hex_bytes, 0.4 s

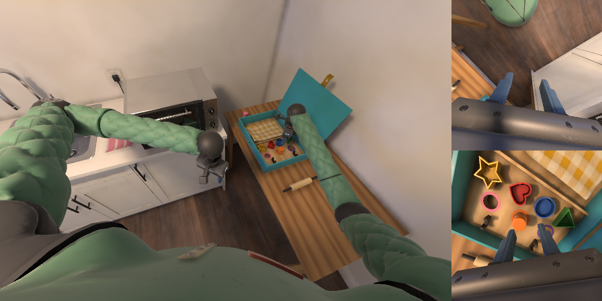R 344 749 640, 0 100 0, 45 0 89, 41. L -50 609 323, 0 100 0, -88 0 47, 50. Base. Camera 872, 0 80 60, 100 0 0

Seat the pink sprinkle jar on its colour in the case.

814800800800800800A188018178058008008008B9A68976772
